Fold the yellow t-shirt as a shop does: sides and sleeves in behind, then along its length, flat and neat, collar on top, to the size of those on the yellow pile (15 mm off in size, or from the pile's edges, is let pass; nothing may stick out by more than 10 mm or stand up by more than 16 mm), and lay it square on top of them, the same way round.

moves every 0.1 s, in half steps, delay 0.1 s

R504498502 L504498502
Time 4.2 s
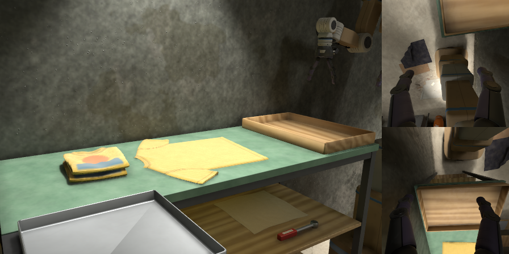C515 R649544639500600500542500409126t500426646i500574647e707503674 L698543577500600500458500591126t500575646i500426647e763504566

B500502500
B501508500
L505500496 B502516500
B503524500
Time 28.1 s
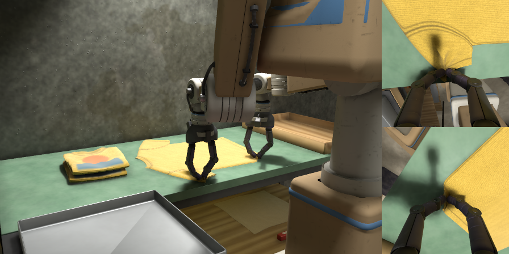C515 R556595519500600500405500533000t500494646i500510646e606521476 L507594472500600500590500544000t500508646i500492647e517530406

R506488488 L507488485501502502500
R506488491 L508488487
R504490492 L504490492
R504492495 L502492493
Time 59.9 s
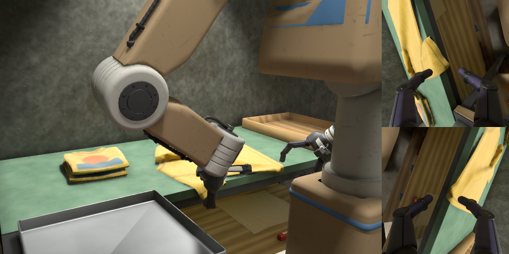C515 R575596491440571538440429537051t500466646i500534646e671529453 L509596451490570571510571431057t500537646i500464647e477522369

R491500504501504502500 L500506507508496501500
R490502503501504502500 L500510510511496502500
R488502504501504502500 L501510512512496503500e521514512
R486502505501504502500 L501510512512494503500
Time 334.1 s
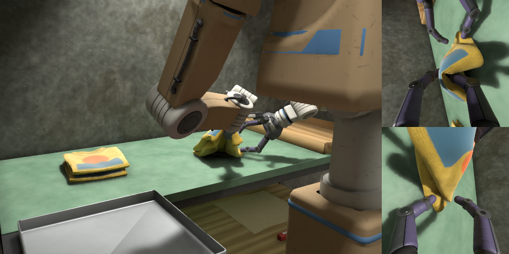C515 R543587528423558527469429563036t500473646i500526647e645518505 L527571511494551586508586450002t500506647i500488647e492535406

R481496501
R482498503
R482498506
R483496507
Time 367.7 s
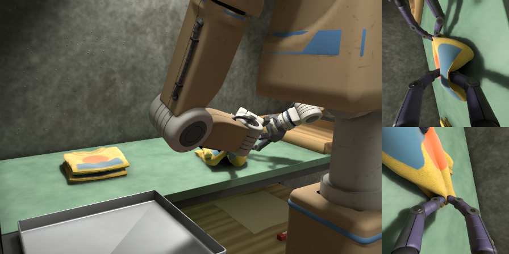C515 R546588527425556536480430568000t500492647i500509648e648521502 L529583500494550586508586450002t500506647i500488647e494539398

R500512497
R500510497
R500506497
hold
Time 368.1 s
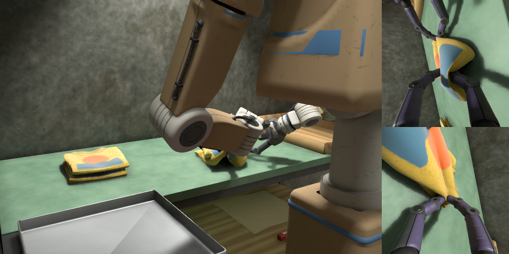C515 R546590527425556536480430568000t500492647i500509648e648522501 L529583500494550586508586450002t500506647i500488647e494539398

R500498497
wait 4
Rt500514494i500481491
Rt500504496i500492495
Rt500492498i500505498
Rt500488499i500511499
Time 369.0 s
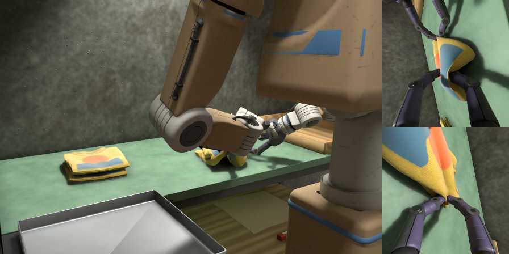C515 R546591527425556536480430568001t500491647i500509647e647522501 L529583500494550586508586450002t500506647i500488647e494539398

Rt500487500i500513500
Rt500493500i500509500
Rt500498500i500503500
hold
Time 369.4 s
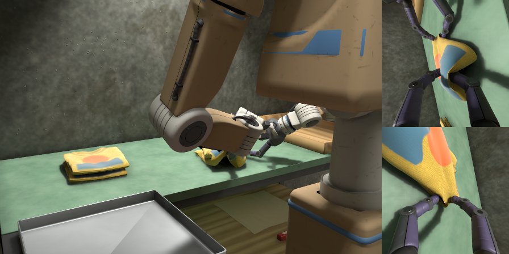C515 R546591527425556536480430568024t500479646i500520646e647522501 L529583500494550586508586450002t500506647i500488647e494539398

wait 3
R499494498
hold
hold
R505496496
R509496496
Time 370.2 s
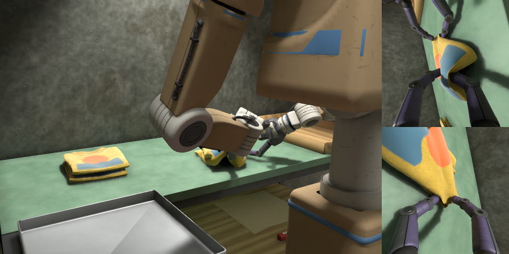C515 R546590527425556536480430568024t500479646i500520646e647522501 L529583500494550586508586450002t500506647i500488647e494539398

R515496494
R524496492
R529496492
R525494494
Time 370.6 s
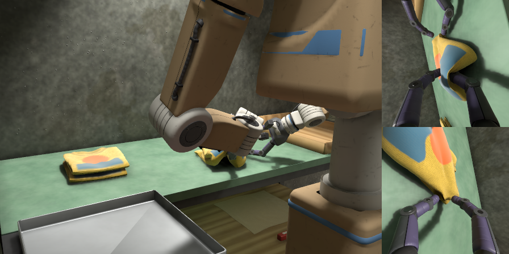C515 R549590526426556536480430568024t500479646i500520646e651522501 L529583500494550586508586450002t500506647i500488647e494539398

R520492497497502502500
R514488499490504503500
R511482502485506503500
R510474503485506503500
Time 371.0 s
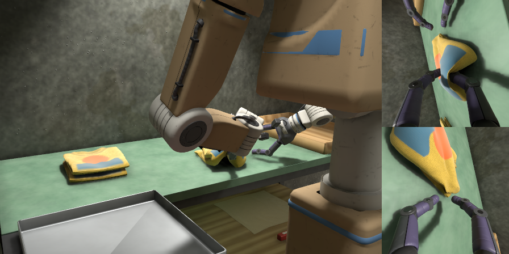C515 R554588526425557535483433572024t500479646i500520646e656520501 L529583500494550586508586450002t500506647i500488647e494539398

R508470501485506503500e513478515
R508468501485506503500
R503468500484506505500
R497470500484506505500
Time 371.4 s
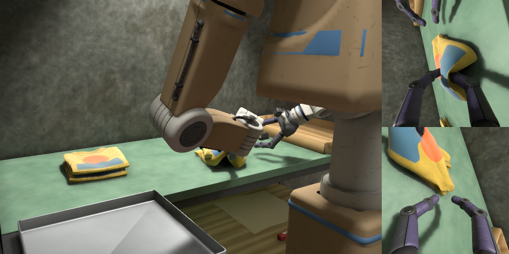C515 R556583526426558532487440579024t500479646i500520646e659516503 L529583500494550586508586450002t500506647i500488647e494539398

R491470501484508505500
R485470503481508504500
R482468503481506504500
R480468503484506505500
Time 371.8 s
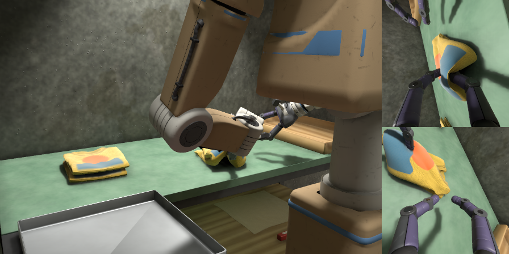C515 R554578527425560529494451587024t500479646i500520646e660513505 L529583500494550586508586450002t500506647i500488647e494539398

R478468504482508506500
R476470505481508504500
R478474504482506503500
R480476503484506505500
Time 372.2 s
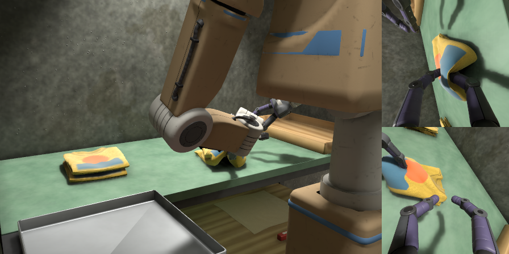C515 R550571528425561524501464593024t500479646i500520646e657511508 L529583500494550586508586450002t500506647i500488647e494539398

R484480502482508506500
R488486501481508504500
R493490500485506503500
hold
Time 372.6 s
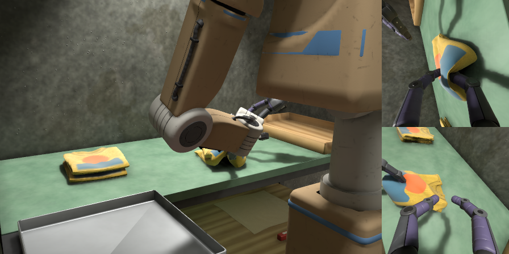C515 R546568529424561520507477597024t500479646i500520646e654510509 L529583500494550586508586450002t500506647i500488647e494539398

hold
hold
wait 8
L499496498500498500500
L497496500500496500500
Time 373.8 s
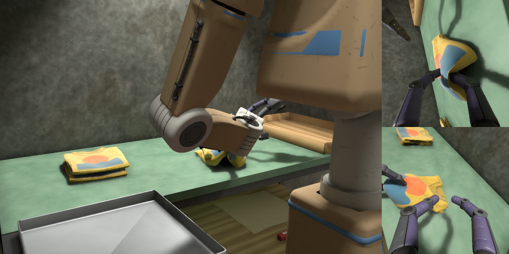C515 R546567529423561519508480598024t500479646i500520646e654510509 L529583500494550586508586450002t500506647i500488647e494539398

L494498502500494500500
L491496504500492500500
L490496507500494500500
L490496507500494500500
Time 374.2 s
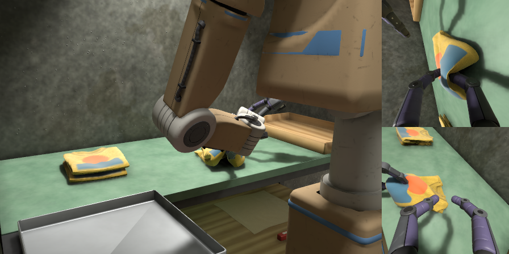C515 R546567529423561519508480598024t500479646i500520646e654510509 L528583501490551586510586450002t500506647i500488647e496539399

L489496508500494500500
L486496508500494500500
L484496509500494500500e498494514
L483496510500494500500
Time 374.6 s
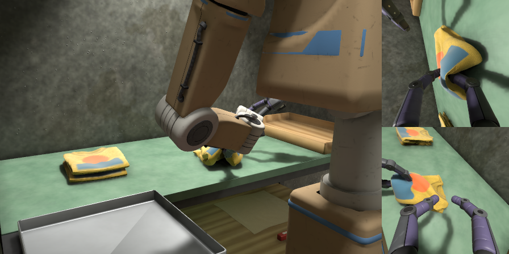C515 R546567529423561519508480598024t500479646i500520646e654510509 L525582503486551585513586450002t500506647i500488647e497539400

L484496512500494500500
L485496511500494500500
L483496510500494500500
L480496510500492500500
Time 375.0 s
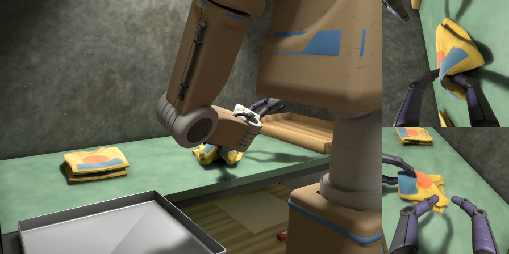C515 R546567529423561519508480598024t500479646i500520646e654510509 L521582506483551584515586451002t500506647i500488647e497538403

L475498510502492499500
L471498514500492500500
L468496514500492500500
L466496515500492500500
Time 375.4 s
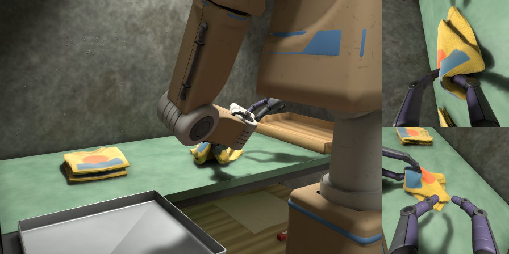C515 R546567529423561519508480598024t500479646i500520646e654510509 L515582509478551583518586452002t500506647i500488647e498538404

L466496515500494500500
L467496516500494500500
L468498514500492500500
L471498511500492500500
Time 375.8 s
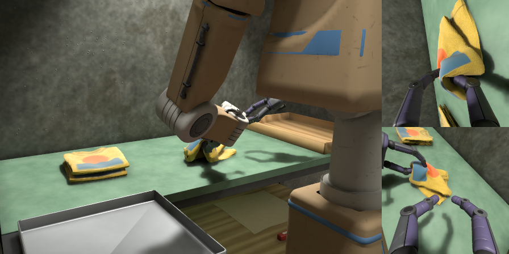C515 R546567529423561519508480598024t500479646i500520646e654510509 L508582513474551582520586453002t500506647i500488647e497537406

L474496509502492499500
L479496508500492500500
L486496505501492502500
L491496501501494502500
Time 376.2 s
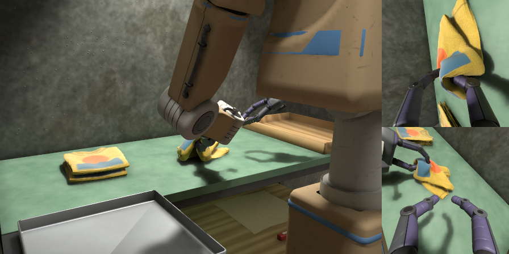C515 R546567529423561519508480598024t500479646i500520646e654510509 L503582515468551580523586454002t500506647i500488647e498536409

L494498499500496500500
hold
hold
L500496497
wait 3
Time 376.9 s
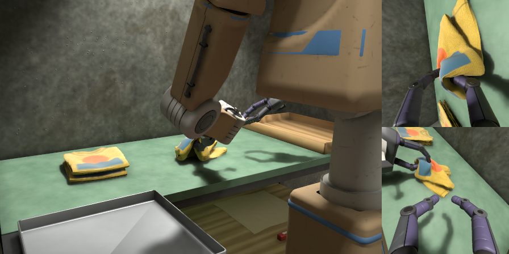C515 R546567529423561519508480598024t500479646i500520646e654510509 L502582516467551579524586455002t500506647i500488647e499536409

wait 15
L498498494502508499500
L495498489502514499500
L491498481500516500500e460496479
L491496477500516500500
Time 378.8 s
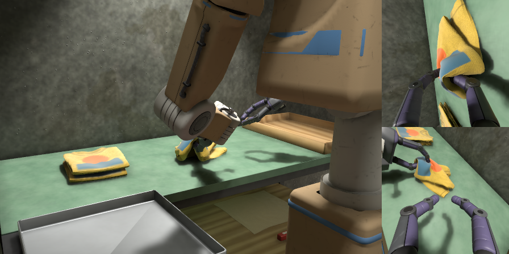C515 R546567529423561519508480598024t500479646i500520646e654510509 L502583515472551581521586454002t500506647i500488647e496536407

L488496474500518500500
L489498471500518500500
L489498471502516499500
L488498469502516499500
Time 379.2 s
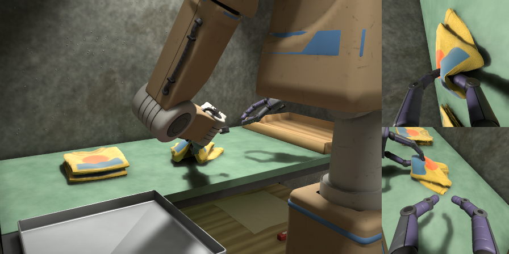C515 R546567529423561519508480598024t500479646i500520646e654510509 L500582509482551584515586451002t500506647i500488647e487535400

L487498472500518500500
L489500471500516500500
L490500473502512499500
L493500473502508499500
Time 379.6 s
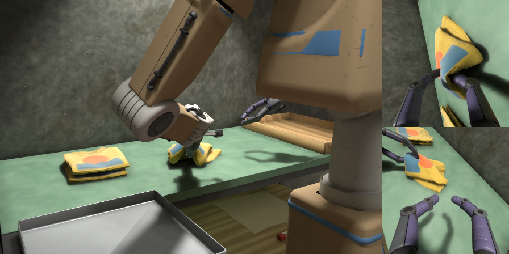C515 R546567529423561519508480598024t500479646i500520646e654510509 L498583503492551586510586450002t500506647i500488647e479533393

L493498473500504500500
L492500471500504500500
L492502469501504502500
L492504469501504502500
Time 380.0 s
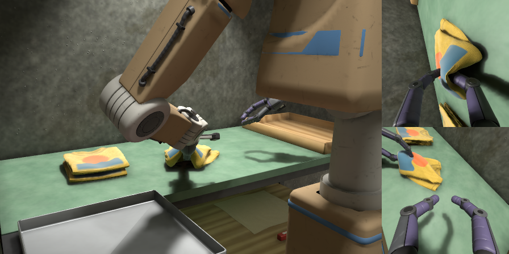C515 R546567529423561519508480598024t500479646i500520646e654510509 L496583498496550586508586450002t500506647i500488647e476531388

L492504471500504500500
L492504471500504500500
L494502472500506500500
L494502475
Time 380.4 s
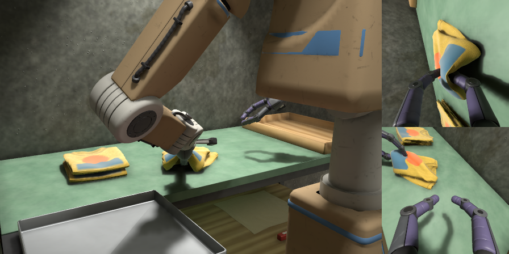C515 R546567529423561519508480598024t500479646i500520646e654510509 L494585492498550586506586450001t500506647i500488647e473530383

L495502479500504500500
L497502482500504500500
L498502487500504500500
L499500491502504499500
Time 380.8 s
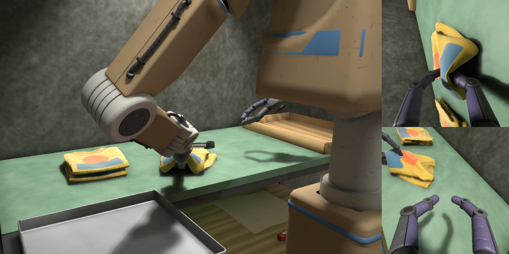C515 R546567529423561519508480598024t500479646i500520646e654510509 L493586488501551586505586449001t500506647i500488647e471529379

hold
hold
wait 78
L501498494498498501500
L503498490498496501500
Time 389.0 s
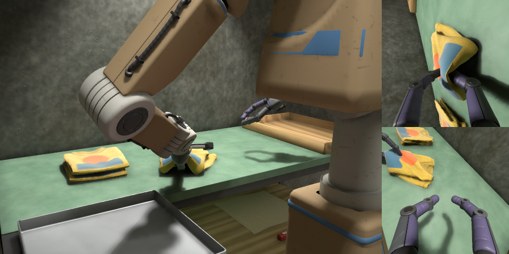C515 R546567529423561519508480598024t500479646i500520646e654510509 L493586487502550587504586450001t500506647i500488647e470528378

L504500485501496502500e500500497
L504500482501496502500
L503500480500496500500
L505502476500496500500
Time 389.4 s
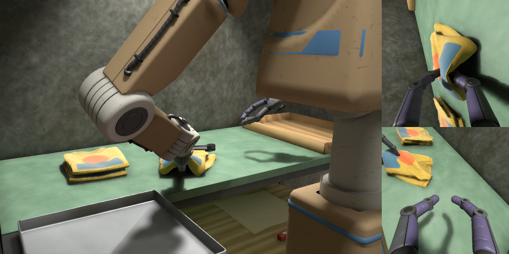C515 R546567529423561519508480598024t500479646i500520646e654510509 L493586484499550586505586450001t500506647i500488647e471528377

L507504472500494500500
L507504472500494503500
L508504474500496503500
L510502476500496500500
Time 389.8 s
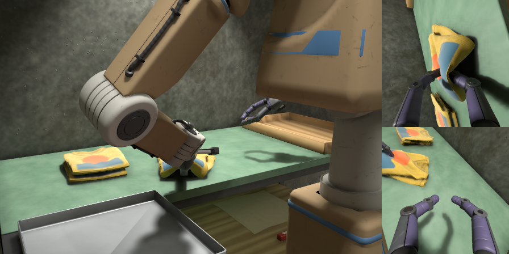C515 R546567529423561519508480598024t500479646i500520646e654510509 L494588479496551586507586449001t500506647i500488647e472529373

L511502477500494500500
L513502481501494502500
L517502483500494500500
L519502481500494500500
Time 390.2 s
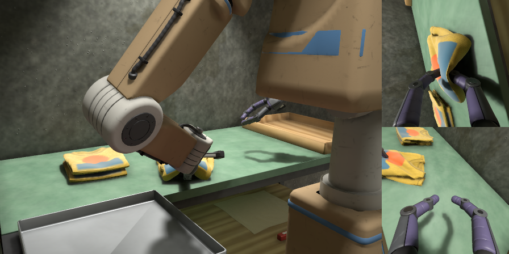C515 R546567529423561519508480598024t500479646i500520646e654510509 L496589475493551586508586450001t500506647i500488647e474531370

L521502482500494500500
L523502483503494500500
L523502483501494502500
L523502483500494500500
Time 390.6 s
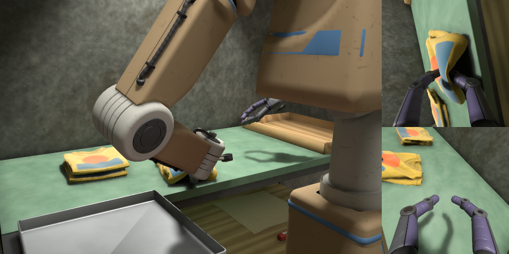C515 R546567529423561519508480598024t500479646i500520646e654510509 L500589471489551586511586450001t500506647i500488647e479533368

L518500484500494500500
L518502484500494500500
L519502486
L518502484
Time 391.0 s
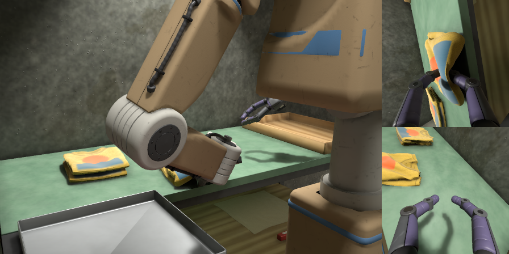C515 R546567529423561519508480598024t500479646i500520646e654510509 L505590468485551585513586451001t500506647i500488647e483536366

L519502486500498500500
L521502485
L518502484501498502500
L518500487501498502500
